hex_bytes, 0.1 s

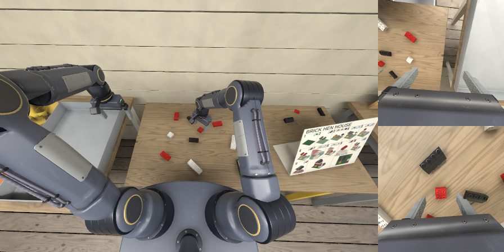R 78 775 511, 0 100 0, -77 0 64, 73. L -333 528 401, 0 100 0, -100 0 2, 110. Base. Camera 835, 0 83 55, 100 0 0

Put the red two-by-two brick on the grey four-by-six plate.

7FB7F783E8008008008AD800800800800800800000800800800
